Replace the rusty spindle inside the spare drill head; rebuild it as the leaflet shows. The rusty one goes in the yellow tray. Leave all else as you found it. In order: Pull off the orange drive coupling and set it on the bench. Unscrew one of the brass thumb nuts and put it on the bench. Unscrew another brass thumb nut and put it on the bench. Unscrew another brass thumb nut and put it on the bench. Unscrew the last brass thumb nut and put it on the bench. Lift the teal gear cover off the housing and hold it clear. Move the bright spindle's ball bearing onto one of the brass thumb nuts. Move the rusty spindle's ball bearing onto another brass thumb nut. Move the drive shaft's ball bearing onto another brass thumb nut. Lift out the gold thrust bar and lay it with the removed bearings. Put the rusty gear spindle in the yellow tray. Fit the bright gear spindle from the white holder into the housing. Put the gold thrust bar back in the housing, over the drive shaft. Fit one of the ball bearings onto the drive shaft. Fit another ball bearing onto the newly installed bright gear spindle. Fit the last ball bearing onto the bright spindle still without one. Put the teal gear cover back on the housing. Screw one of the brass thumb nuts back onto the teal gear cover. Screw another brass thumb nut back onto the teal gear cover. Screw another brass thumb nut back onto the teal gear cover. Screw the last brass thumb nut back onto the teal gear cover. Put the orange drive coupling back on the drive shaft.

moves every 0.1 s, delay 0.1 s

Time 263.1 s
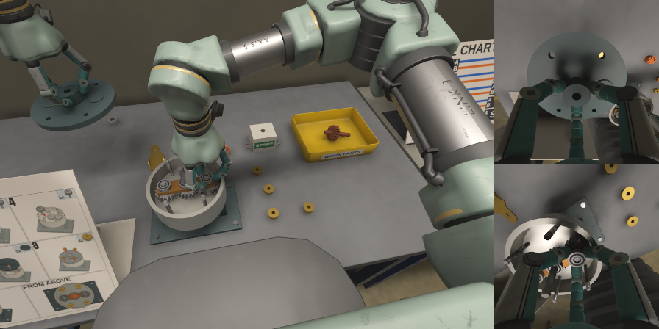C552 R476611327500600500565500424023t500481646i518510647m484510646e544540337 L404582360500600500576500565033t500525645i522488646m479489646e385527291

Lt502472485
Lt502472485
Lt502472485
Lt502472485m529515481
Rt500505498i492496497m507496497 Lt502472485
Rt500502499i497499499m502499499 Lt502472485
Rt500499500i501500500m499500500 Lt502472485
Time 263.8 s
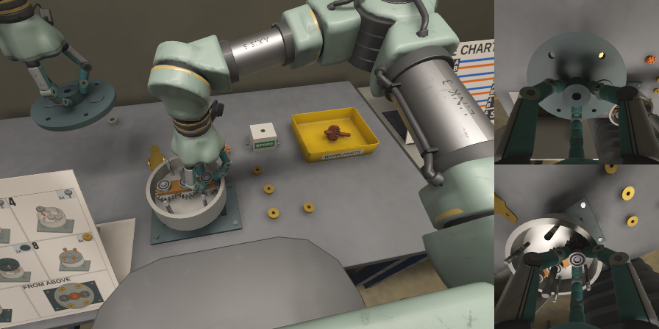C552 R476611327500600500565500424024t500481647i518510647m483510646e544540337 L404582360500600500576500565033t500525645i522488646m480488646e385527291

Rt500498500i502501500m498501500 Lt502472485i465523472
Rt500497500i503501500m497502500 Lt502472485
R502498498t500496500i503502500m497502500 Lt502472485
R502498498 Lt502472485
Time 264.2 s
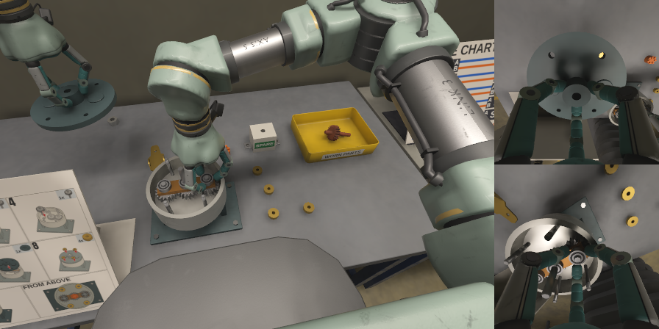C552 R476611327500600500565500424030t500477647i521511647m480512647e544540337 L404582360500600500576500565033t500525645i522488646m480488646e385527291

Lt502472485
Ri501501500 Lt502472485
R502498499 Lt502472485
R502494499 Lt502472485
R501483499 Lt502472485
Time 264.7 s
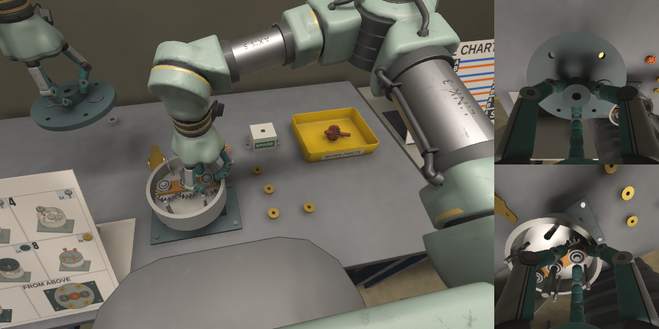C552 R476611327500600500565500424033t500476647i521512647m479513647e544539337 L405582360500600500576500565033t500525645i522488646m480488646e385527291

R503469499 Lt502472485
R511453499m499500500 Lt502472485
R524446498500499500500t500499500 Lt502472485
R546456498500496500500 Lt502472485
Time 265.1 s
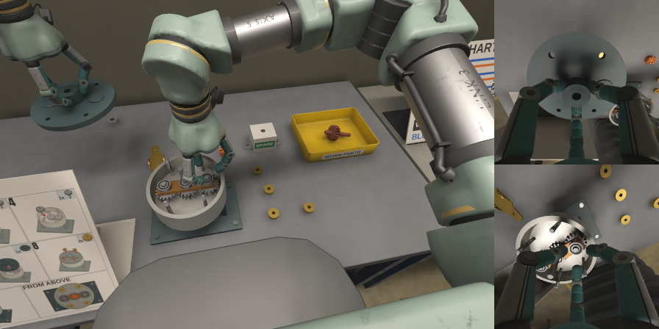C552 R479599327500600500565500424034t500475647i522513647m479513647e548531336 L405582360500600500576500565033t500525645i522488646m480488646e385527291

R566473497500493500500 L505496497t502472485
R580488497500489500500 L514496492t502472485
R585496497500486500500 L525497485t502472485
R586502496499484499500 L538497477t502472485
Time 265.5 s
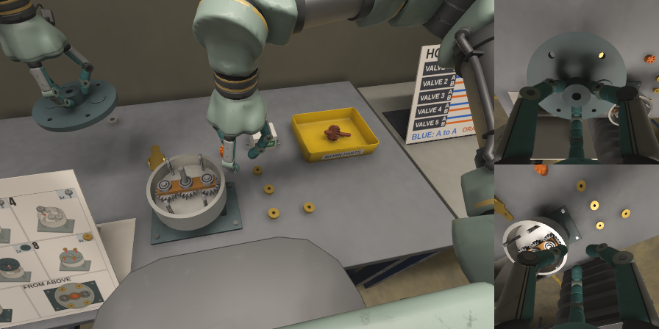C552 R501592326499600501572501431035t500475647i522513647m478513647e571527332 L407582358500600500576500565033t500525645i522488646m480488646e384527291

R583510496499483499500 L547498471t502472485
R577525496500483499500 L553498468t502472485
R569541496500483500500 L555499467t502472485
R555557497500483500500 L555499467t502472485
